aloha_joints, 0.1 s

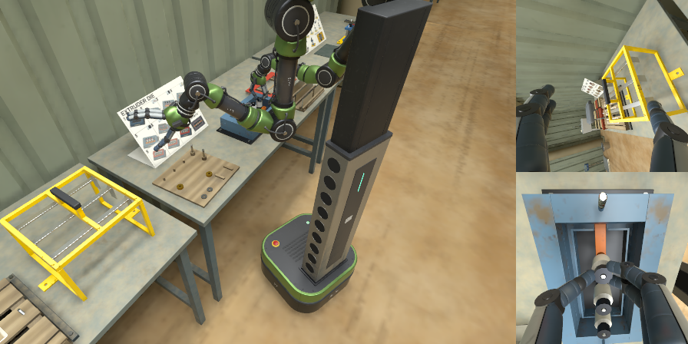R joints -14 17 74 8 -54 166, 612 -77 968, -4 -2 -100, -90 -42 5, 15, tips 0 -17 145, 12 14 145, -12 16 146. L joints 68 -5 135 0 -100 0, 261 664 1246, 36 87 -34, -13 -32 -94, 126, tips 0 75 145, 12 -74 147, -12 -74 147. Torso joints 833. Base. Camera -625 867 1846, 58 -44 -68, -60 -80 1
[1.193, -0.090, 2.358, 0.008, -1.742, -0.006, 1.00, 0.000, 0.075, 0.145, 0.012, -0.074, 0.147, -0.012, -0.074, 0.147, -0.243, 0.301, 1.284, 0.144, -0.948, 2.900, 0.12, 0.000, -0.017, 0.145, 0.012, 0.014, 0.145, -0.012, 0.016, 0.146, 0.833, 0.000, 0.000, 0.000]

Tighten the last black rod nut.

[1.193, -0.090, 2.358, 0.008, -1.741, -0.007, 1.00, 0.000, 0.075, 0.145, 0.012, -0.074, 0.147, -0.012, -0.074, 0.147, -0.240, 0.302, 1.284, 0.151, -0.952, 2.887, 0.00, 0.000, -0.011, 0.143, 0.012, 0.010, 0.144, -0.012, 0.012, 0.145, 0.833, 0.000, 0.000, 0.000]
